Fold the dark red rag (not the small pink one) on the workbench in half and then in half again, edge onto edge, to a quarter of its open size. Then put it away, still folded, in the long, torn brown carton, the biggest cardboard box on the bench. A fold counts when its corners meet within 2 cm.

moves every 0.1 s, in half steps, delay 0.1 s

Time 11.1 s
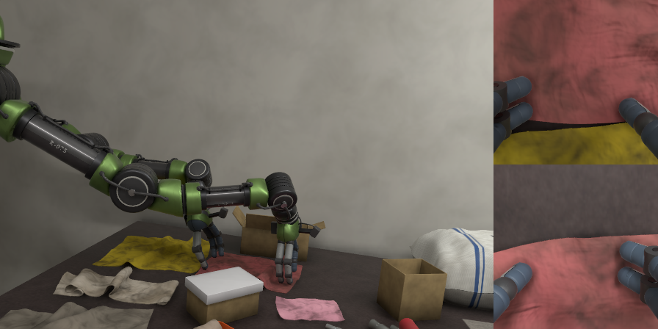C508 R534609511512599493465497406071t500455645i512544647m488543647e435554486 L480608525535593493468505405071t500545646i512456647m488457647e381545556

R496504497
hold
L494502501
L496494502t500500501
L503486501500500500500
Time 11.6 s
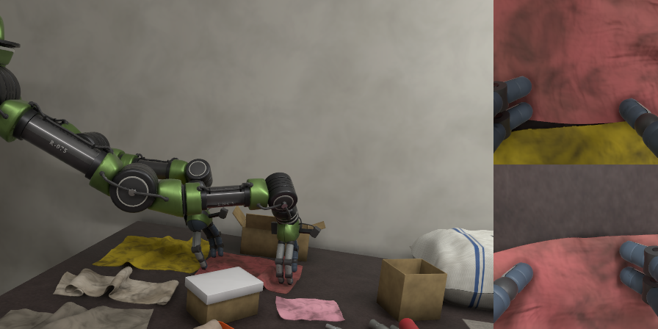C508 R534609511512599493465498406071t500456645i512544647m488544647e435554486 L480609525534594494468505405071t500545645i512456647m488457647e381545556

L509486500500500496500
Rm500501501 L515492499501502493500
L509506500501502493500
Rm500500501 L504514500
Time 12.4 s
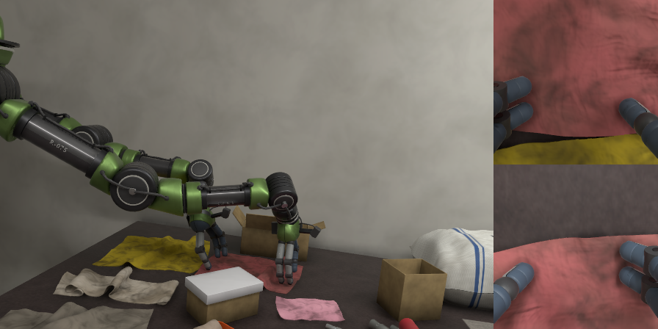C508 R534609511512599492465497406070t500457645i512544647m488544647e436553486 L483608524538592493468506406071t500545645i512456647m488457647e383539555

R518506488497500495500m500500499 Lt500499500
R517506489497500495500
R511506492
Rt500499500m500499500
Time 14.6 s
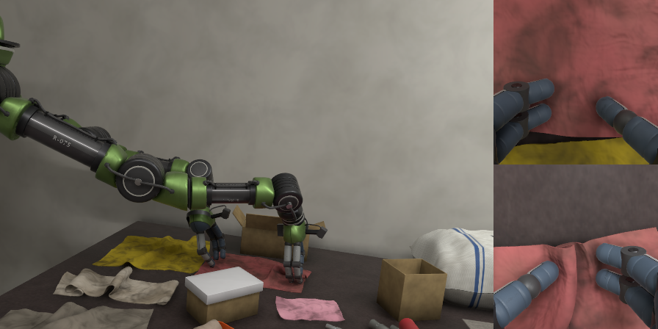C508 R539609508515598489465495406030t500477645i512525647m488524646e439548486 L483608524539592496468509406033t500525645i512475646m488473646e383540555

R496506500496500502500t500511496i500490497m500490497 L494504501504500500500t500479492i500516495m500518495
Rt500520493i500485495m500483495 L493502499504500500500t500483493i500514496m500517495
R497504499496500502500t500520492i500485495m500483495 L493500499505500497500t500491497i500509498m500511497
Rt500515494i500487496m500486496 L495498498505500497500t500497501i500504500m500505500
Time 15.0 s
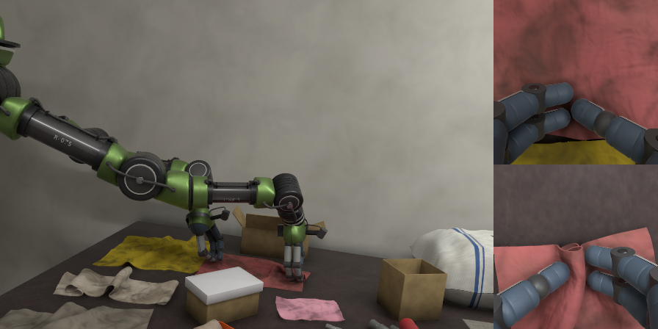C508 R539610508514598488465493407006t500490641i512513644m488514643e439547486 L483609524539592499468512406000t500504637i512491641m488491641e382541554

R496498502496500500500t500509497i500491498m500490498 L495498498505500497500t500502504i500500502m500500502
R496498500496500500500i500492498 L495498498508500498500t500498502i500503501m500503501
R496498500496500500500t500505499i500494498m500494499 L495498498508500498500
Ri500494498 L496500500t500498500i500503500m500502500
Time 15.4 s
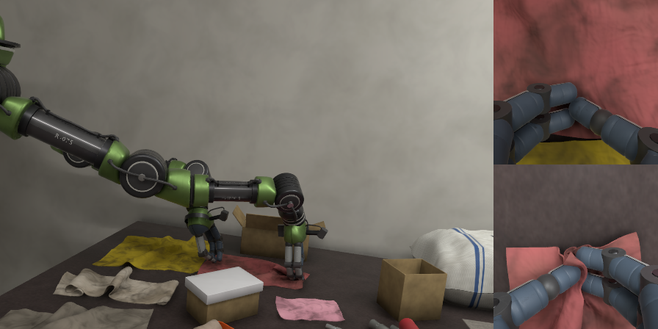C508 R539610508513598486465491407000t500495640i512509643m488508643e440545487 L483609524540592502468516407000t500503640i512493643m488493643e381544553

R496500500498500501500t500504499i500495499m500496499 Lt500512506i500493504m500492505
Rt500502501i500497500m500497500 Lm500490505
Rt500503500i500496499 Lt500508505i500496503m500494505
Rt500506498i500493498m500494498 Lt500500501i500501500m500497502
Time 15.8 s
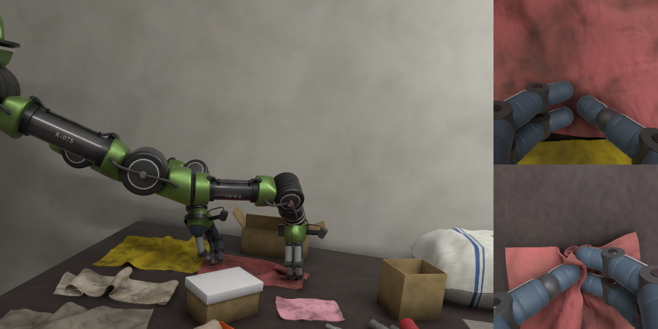C508 R539609508513598485465490407000t500494641i512509644m488508644e440544487 L483609524541591504468518407004t500511644i512488646m488490645e380544552

Rm500494498 Lt500496498i500505498m500502499
Rt500505498i500495498 Lt500498499i500503499m500501500
Rt500504499i500496499m500496499 Lt500499500i500501500m500500501
Rt500503499i500497499 Lt500504502i500498501m500499502
Rt500509496i500492497m500492497 Lt500499502i500503501m500502502
Rt500514493i500487494m500487495 Lt500497501m500503501
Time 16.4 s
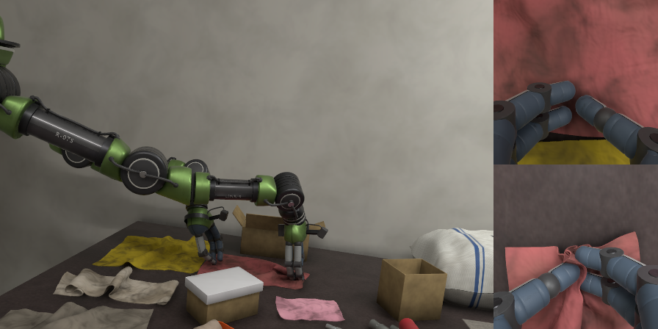C508 R539609509513598485465490407000t500494642i512508645m488508644e440544487 L483609524541591504468518407002t500509644i512491646m488490646e381544552

Li500504500m500504500
L496506500500500500500t500495500i500505500m500505500
Lt500495500i500505500
Rt500514492i500487494 Lt500495500i500505500m500505500
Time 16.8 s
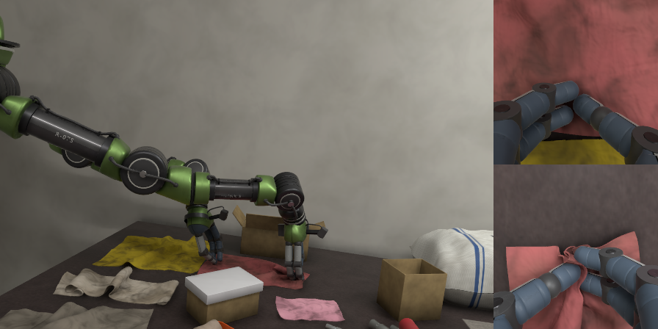C508 R539609508513598485465490407000t500495642i512508644m488508644e440544487 L483608524541591504468518407000t500506646i512494647m488491646e381544552

Rm500487494 Li500505500m500506500
Li500505499
Lm500506499
Li500504498m500505499
Lt500489494i500510495m500509496
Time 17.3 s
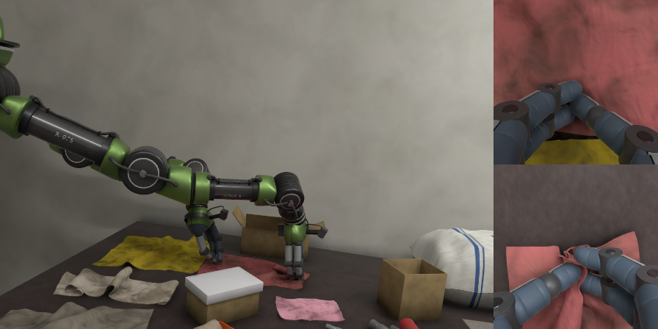C508 R539609508513598485465490407000t500495642i512507644m488508644e440544487 L483608524541591504468519407000t500504647i512496648m488493648e381544552

Lt500481489i500517491m500515492
Lt500475484i500521488m500520489
Lt500478486m500519491
Li500520489
Lt500481488i500519490m500517492
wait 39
Rt500513493i500488495m500487495 L494494501t500482489i500517491
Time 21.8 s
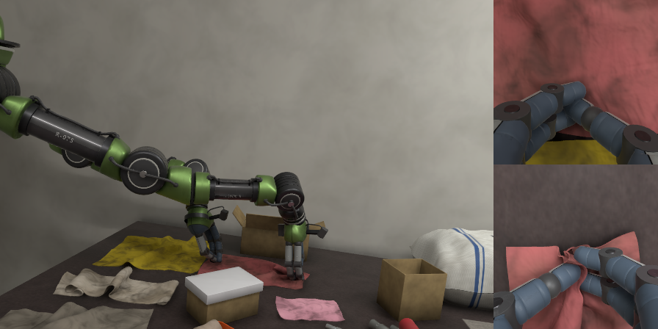C508 R539609508512598485465490407000t500495642i512507644m488508644e440544487 L483608524541591504468519407000t500499644i512499647m488495646e381544552

Rt500506497i500494497m500494497 L493486499t500489493i500511494m500511495
R496500500502500499500t500494502i500504501m500504501 L495482498t500508500i500494499m500496500
R495500498504500498500t500488504i500508502m500508502 L496486497496500500500t500508502i500495500m500498501
R495500498505500497500t500481504i500515502m500515503 L497494495t500515502i500488500m500489501
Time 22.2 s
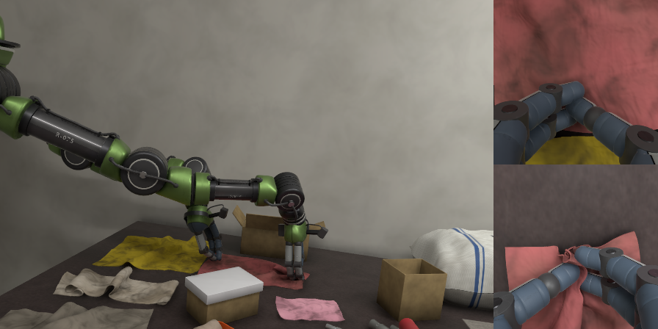C508 R539609509513598485465491407000t500493642i512509645m488508644e440544487 L482607524541591504468518407000t500502644i512497646m488495646e380546552

Rt500486503i500508501m500512503 L497496495494500501500t500508502i500494501m500496501
R495502498504500498500t500479502i500511501m500518502 L497496495t500513500i500488500m500489500
R495504498504500498500t500485502i500503500m500511501 L495498496494500501500t500503500i500496500m500497500
Rt500479501i500509500m500517500 L495500496t500510500i500489500m500489500
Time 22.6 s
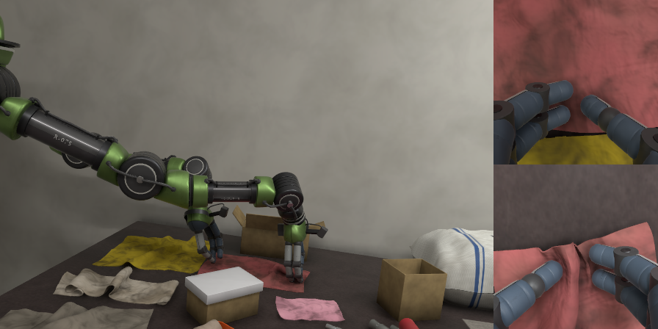C508 R539609508514598488465493407027t500478645i512521647m488523647e439547486 L482606523540592501468515406010t500515645i512487646m488487646e380545553

R496506500502500499500t500484501i500505500m500510500 L497500495496500500500t500516500i500484500m500484500
R496506500503500501500t500481500i500509500m500511499 L496500493496500502500i500484500m500484500
Rt500484500i500508500m500502500 L496498493495500503500m500489500
Rt500484499i500509500m500501500
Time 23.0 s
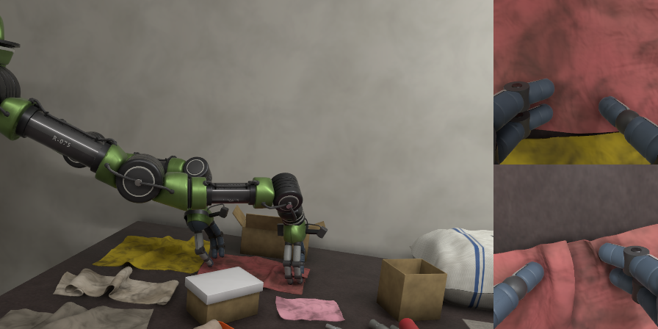C508 R539609508515598490465496406053t500463645i512528647m488536647e439548486 L482607522539592499468513406040t500530645i512472646m488472647e381544553

R496504500500500500500t500485499i500509500m500502500 L495498496496500500500
Ri500507500m500503500 L496504497
Rt500492499i500508500m500507500 L496510497
R495504498t500496500m500508500 L497512499
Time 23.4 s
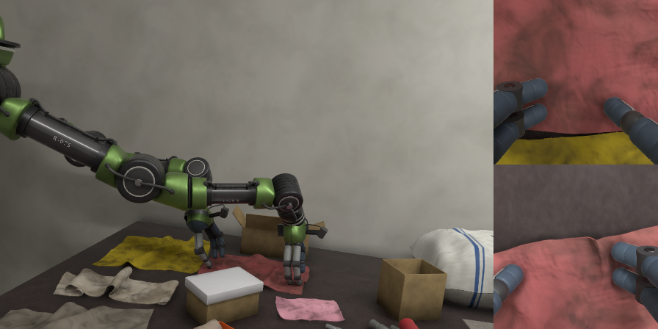C508 R539609509515598490465496406074t500447644i512538647m488538646e439548485 L482607521539592497468510406046t500532645i512469646m488469647e381543553

R495504498502500499500t500500501m500508500 L496512500
Rt500505502i500496500m500498501 L496508500
Rt500512501i500492499m500491500 L494508501
Rt500518500i500487498m500486499
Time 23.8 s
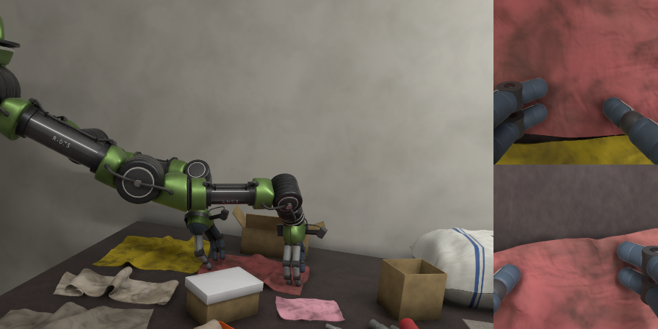C508 R539609509515598491465497406078t500446645i512540647m488542646e438549485 L482608520539592496468510406045t500531645i512469646m488469647e382542553

Rt500522499i500486498m500483498 Lt500502501
R496504497t500516499
Ri500493500m500492500
Ri500495500m500494500 Lt500503501
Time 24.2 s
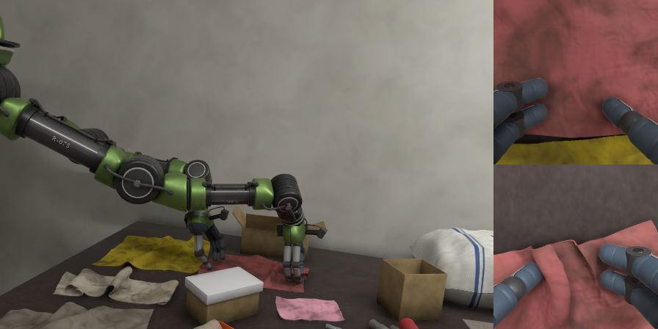C508 R539609509515598492465497406044t500466644i512526645m488526645e438549485 L482608520539592496468509406045t500531645i512469646m488469647e382542553

Rt500502501i500497501m500496501
Rt500500501m500498501
Rm500499501 Lt500504502
Rm500499501
hold
R497502499i500500501 Lt500504501
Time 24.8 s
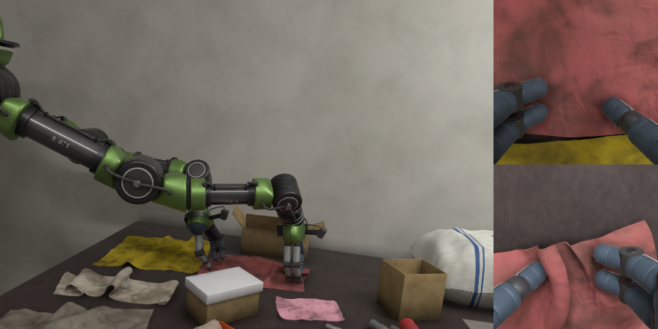C508 R539609508515598491465497406038t500467645i512523646m488522646e438549485 L482608521539592496468509406045t500531646i512469646m488469647e382542553

Rt500499501
Lt500505501
R497502499
R497502499i500499500
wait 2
R497500499
Rm500499500 Lt500505500
hold
Rt500499500
Lt500505501
hold
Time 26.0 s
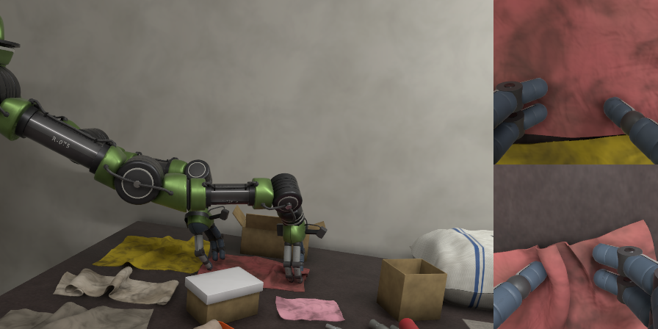C508 R539609508515598491465497406038t500467645i512522647m488522646e438549485 L482608521539592496468509406046t500532645i512469646m488469647e382542553

hold
R497494499t500499500
R498490501498502501500t500500501i500504500m500504500
R499490507t500496500i500512500m500512500
R500490512t500496500i500513500m500514500
R500496512 Lt500505502
hold
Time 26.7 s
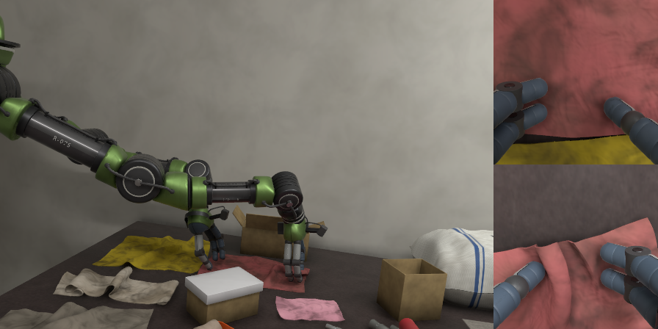C508 R539608509514598490465496407049t500465646i512531647m488530646e439548486 L482608521539592496468509406046t500532645i512469646m488469647e382542553

R499502503
R498504501i500501500
R497506499 Lt500506501
R497506499
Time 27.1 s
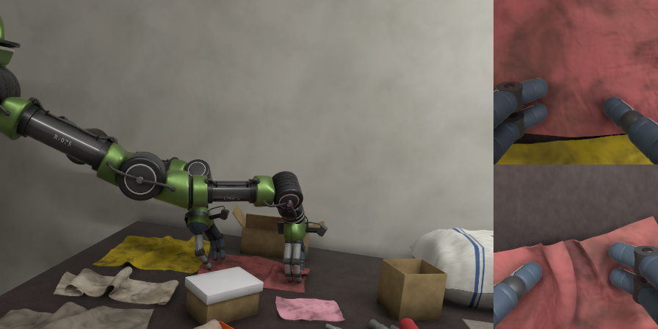C508 R539608510514598490464496407055t500463646i512535647m488536646e439547486 L482608521539592496468509406046t500532646i512469646m488469647e382542553

hold
Rt500497500i500503500m500503500
hold
Rt500495500i500504500m500504500
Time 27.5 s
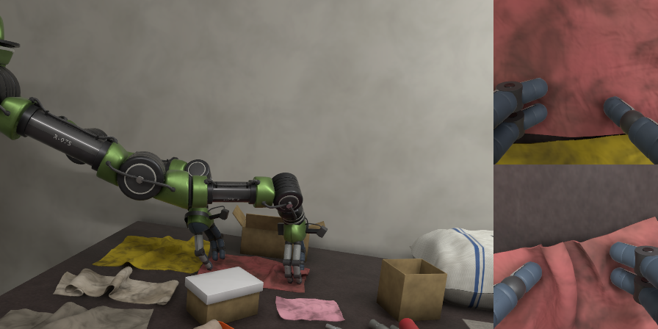C508 R539609510515598491464496407057t500463645i512536647m488537646e439547486 L482608521539592496468509406046t500532646i512469646m488469647e382542553

Rt500494500i500503500
Rt500493500i500504500m500503500
Rt500491500i500504500m500504500
Rt500492500i500504500 Lt500506500
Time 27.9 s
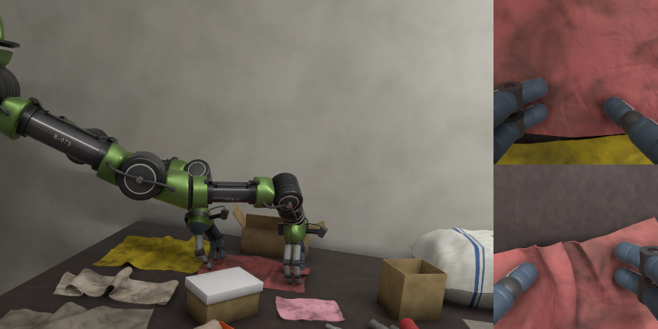C508 R539609510515598491464496407065t500459645i512540647m488540646e439547486 L482608521539592496468509406046t500532646i512469646m488469647e382542553

Rt500491500i500504500m500504500
Rt500492500i500504500m500504500
Rt500492500i500504500m500505500
R496502500500498500500t500492500i500505500m500505500 Lt500506501
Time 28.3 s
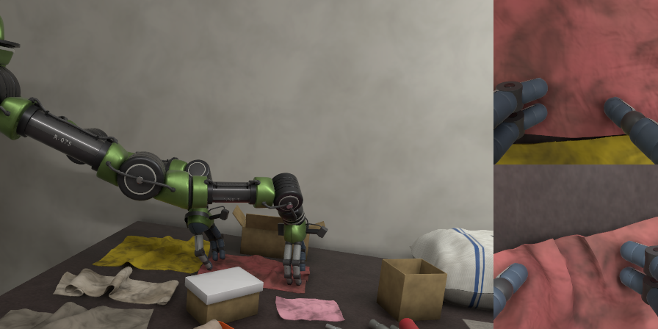C508 R539609510515598491464497407077t500450645i512545647m488544646e439547486 L482608521539592496468509406046t500532645i512469646m488469647e382542553

Rt500493500m500504500
Rt500493500i500505500m500505500
Ri500504500
Rt500495500i500505500m500506500 Lt500506502
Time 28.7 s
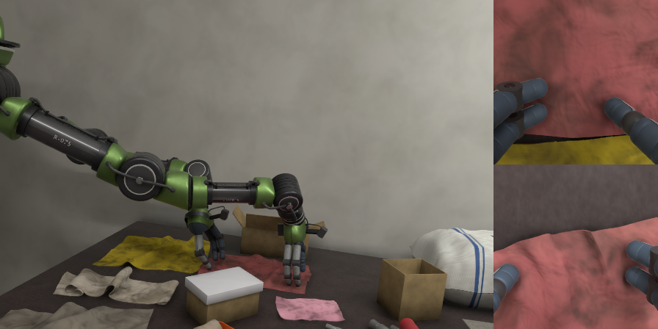C508 R539609510515598491465497406090t500443645i512549647m488549646e439547486 L482608521539592496468509406046t500532645i512469646m488469647e382542553

Rt500497500m500505500
Rt500499500m500503500
Rt500499500i500499500m500498500
Rt500505501i500496500m500494501
R496500500500500500500t500510501i500493500m500492500
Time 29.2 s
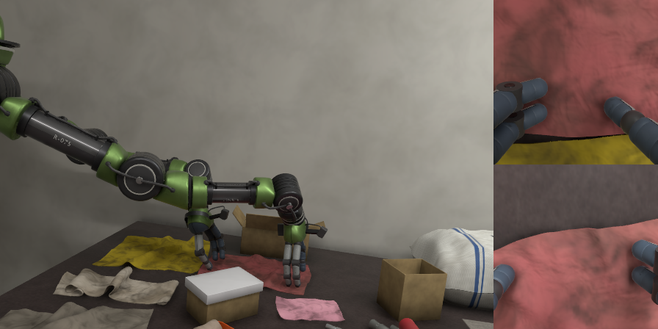C508 R539609510515598491465497406096t500440645i512553647m488554646e439547486 L482608521539592496468509406046t500532646i512469646m488469647e382542553

Rt500512501i500492500m500491500
hold
Rt500506500i500496500m500495500
Rt500504500i500497500m500497500 Lt500505501
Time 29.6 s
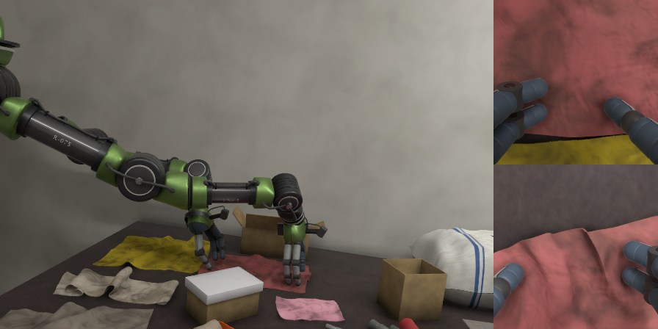C508 R539609510515598492465498406080t500449646i512546647m488545646e439548486 L482608521539592496468509406046t500532646i512469646m488469647e382542553

hold
Rm500498500
R496502497501500502500t500501500
R496500497506502503500
R496498497509502504500
R496498497511500503500
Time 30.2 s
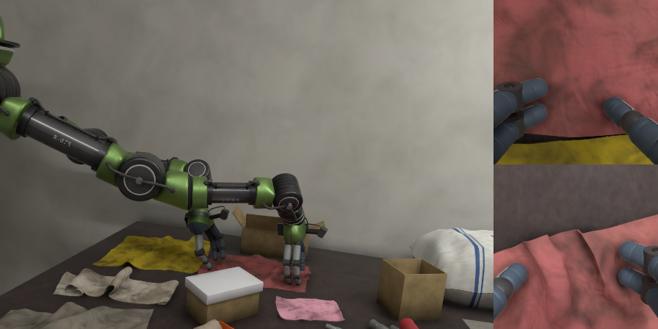C508 R539609510515599493465498406075t500451646i512543647m488543646e439547486 L482608521539592496468509406046t500532646i512469646m488469647e382542553

R496500497t500499500i500506500m500507501
R495500496504500500500t500494500i500511500m500514500
R495502491m500517500
R493502488m500515500
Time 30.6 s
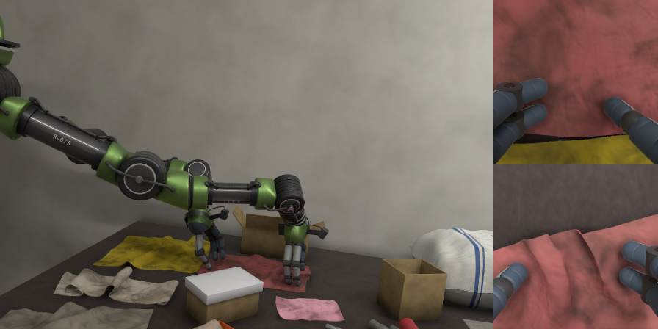C508 R539608510513599497465502406080t500450646i512547647m488546647e440547484 L482608521539592496468509406046t500532646i512469646m488469647e382542553

R494502485m500511499
R493502483
R493502483m500503500 Lt500506500
R493500483m500499500
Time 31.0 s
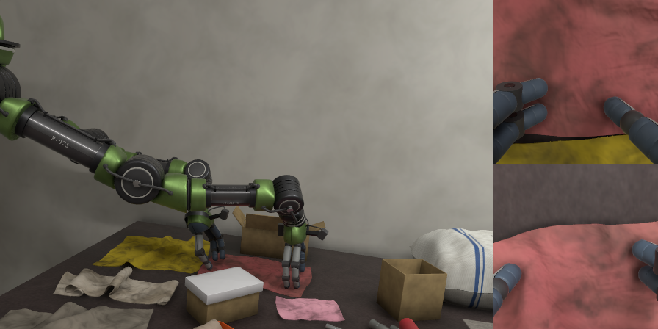C508 R538609508513599497465502406094t500446646i512554647m488560646e439549483 L482608521539592496468509406046t500532646i512469646m488469647e382542553

R494500485m500498500
R495500487m500497500
R495496491m500497501
R497490495m500496501
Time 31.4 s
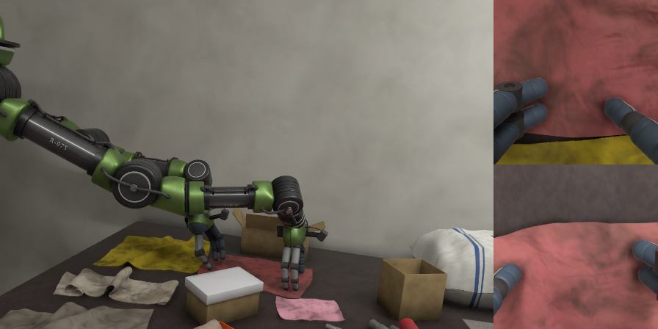C508 R538609505513599497465502407094t500445646i512554647m488559646e438551482 L482608521539592496468509406046t500532645i512469646m488469647e382542553

R498484501t500507500i500492500m500491501 Lt500505502
R500482504t500511500i500488500m500488500
R500482509497500499500t500511500m500489500
R500486512496500500500t500511500i500488500m500489500
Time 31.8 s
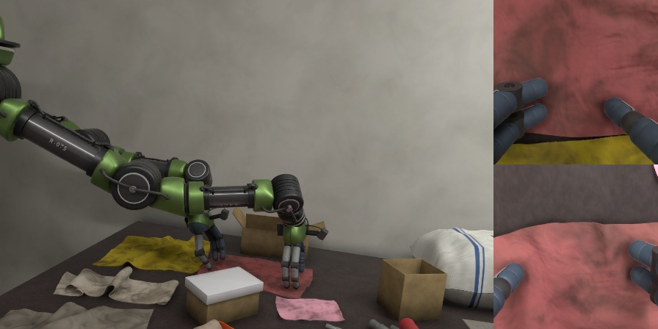C508 R538607505513599497465502407082t500451646i512548647m488551647e437551482 L482608521539592496468509406046t500532645i512469646m488469647e382542553

R500488512t500511500i500488500m500488500
R501488511496500502500t500511500i500488500m500488500
R501486511496500502500t500506500i500495500m500488500
R501484511t500505500i500495500m500495500
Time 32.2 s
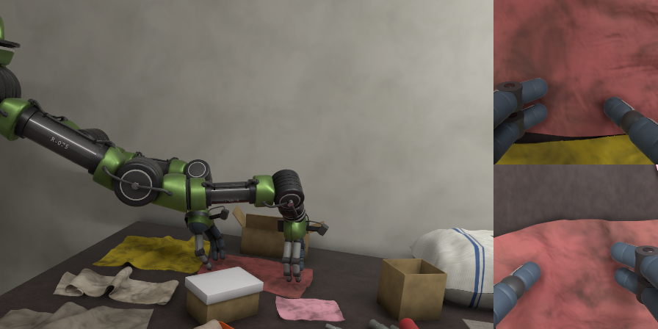C508 R538605507513599495465500406055t500464646i512534647m488537647e438549483 L482608521539592496468509406046t500532646i512469646m488469647e382542553

R500488512496500500500t500504500m500495500
R500486512496500500500t500506498i500495499m500497499
R500486512t500502500i500498500m500497500
R500486509496500502500
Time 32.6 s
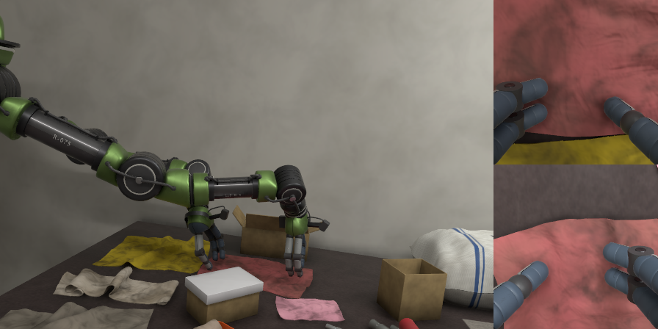C508 R539603509512599493465498406044t500469646i512530647m488531647e440546485 L482608521539592496468509406046t500532646i512469646m488469647e382542553

R499490507
hold
Lt500506501
hold
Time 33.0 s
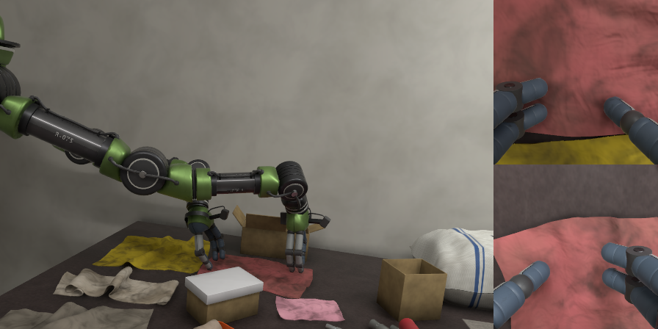C508 R539602510511599492465496407042t500470646i512529647m488529647e441544486 L482608521539592496468509406046t500532646i512469646m488469647e382542553

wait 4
R496500497
hold
hold
hold
R499508485501498502500 L495500498
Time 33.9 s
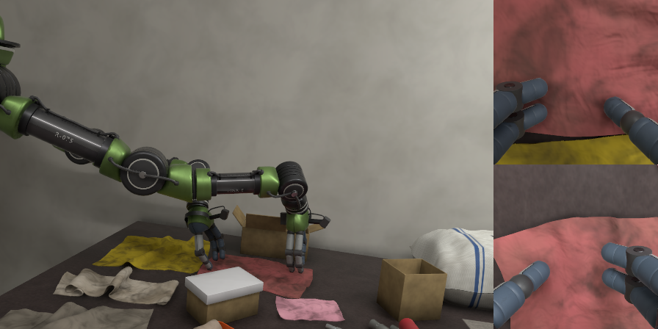C508 R539602510511599492465496407042t500470646i512529647m488529647e441544486 L482608521539592496468509406046t500532646i512469646m488469647e382542553

R499520473501496502500 L495492498501498502500
R498528471 L493488499500490500500
R496528484501498502500 L493488499500482500500
R494522494 L494496501500482500500t500498499
